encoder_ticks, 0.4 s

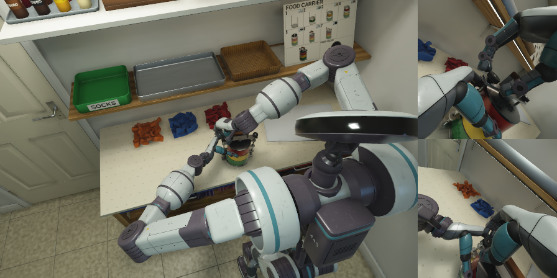R joints 113 18 -111 123 48 -70 95, 527 141 1020, 0 -2 -100, 92 39 -1, 42, tips 21 27 153, 33 89 154, 9 89 154. L joints 28 59 -47 114 137 -13 -11, 526 89 935, -12 -96 -26, -99 13 0, 113, tips 21 10 153, 29 -125 155, 6 -122 155. Torso joints 531. Base. Camera -160 389 2036, 56 -14 -81, -27 -96 -2
3336,2255,782,3449,2589,1253,3124,42,21,27,153,33,89,154,9,89,154,2372,2718,1511,3350,3611,1897,1927,113,21,10,153,29,-125,155,6,-122,155,531,0,0,2048

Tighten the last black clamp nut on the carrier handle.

3363,2305,753,3439,2615,1472,2873,42,22,26,153,33,89,154,9,90,154,2376,2718,1512,3349,3612,1889,1928,98,21,-17,157,29,-117,157,8,-112,156,530,0,0,2048
